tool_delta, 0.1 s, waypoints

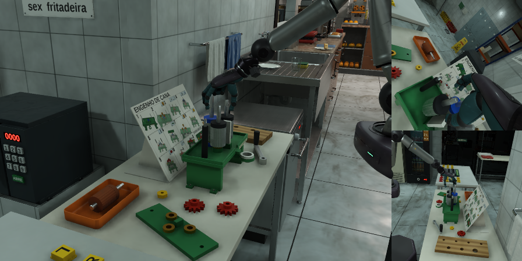R 86 359 1233, -8 98 19, -100 -9 3, 68, tips 15 6 124, 24 88 126, 6 88 126, -10 41 61, -22 40 56. Base. Camera 1380, 0 34 94, 100 -1 0

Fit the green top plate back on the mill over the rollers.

R497501483500500500499t500501500i500500500m500500500r500501503l501499503 B500500500
